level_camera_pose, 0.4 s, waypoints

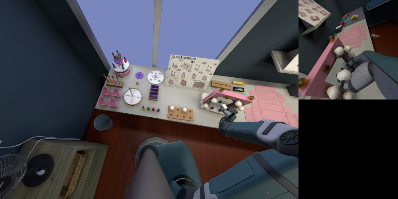R 540 684 225, 4 46 89, 90 36 -23, 29, tips 15 24 124, 24 68 125, 6 68 125. Base. Head 80 67. Camera 913, 0 92 39, 100 0 0
R635671306504546589590536477029t500500500i500500500m500500500 B500500500 E500500

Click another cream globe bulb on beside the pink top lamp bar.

R641670312508539592584546473014t502516496i499491498m500493498
